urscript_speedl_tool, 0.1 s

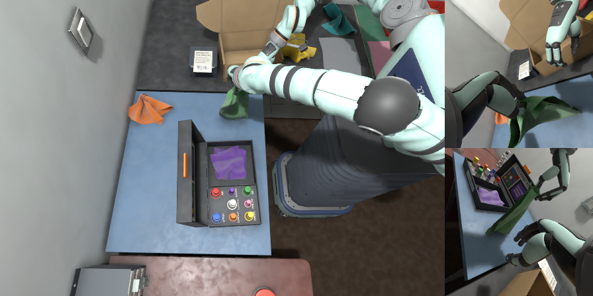R 152 708 595, -7 100 -5, -81 -9 -58, 28, tips 13 19 105, 18 60 105, 3 59 105. L 53 645 487, -2 100 3, 49 4 -87, 0, tips 13 -24 104, 17 -36 103, 4 -35 104. Base. Camera 870, 2 92 39, 100 -2 0

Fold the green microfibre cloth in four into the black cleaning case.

speedl(in_tool([0.000, 0.000, 0.000, 0.00, 0.00, 0.00]), a=5) # right
rq_move(167) # right
set_thumb([0.000, 0.000, 0.000]) # right
set_index([0.000, 0.000, 0.000]) # right
set_middle([0.000, 0.000, 0.000]) # right
speedl(in_tool([-0.022, 0.022, 0.025, 0.02, 0.00, -0.03]), a=5) # left
rq_move(255) # left
set_thumb([0.000, 0.000, 0.000]) # left
set_index([0.000, 0.000, 0.000]) # left
set_middle([0.000, 0.000, 0.000]) # left
set_base([0.000, 0.000, 0.00])
